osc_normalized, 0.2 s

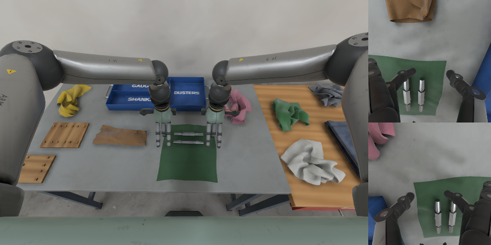R 539 -129 47, -1 -1 -100, -100 3 1, 63, tips 0 -42 145, 23 102 129, 0 38 147, -23 99 132. L 544 86 44, -1 -1 -100, 100 -2 -1, 64, tips 0 45 145, 23 -102 130, 0 -36 146, -23 -103 129. Base. Head 0 54. Camera 129 0 665, 58 0 -82, 0 -100 0

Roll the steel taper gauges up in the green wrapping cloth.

[0.001, 0.005, -0.011, 0.000, 0.000, 0.000, 0.14, 0.000, 0.015, 0.000, 0.000, 0.000, 0.000, 0.000, -0.017, 0.000, 0.000, 0.000, 0.000, 0.008, 0.012, -0.011, 0.000, 0.000, 0.000, 0.11, 0.000, -0.033, 0.000, 0.000, -0.001, -0.006, 0.000, 0.031, 0.002, 0.000, 0.000, 0.000, 0.000, 0.000, 0.000, 0.000, 0.000]
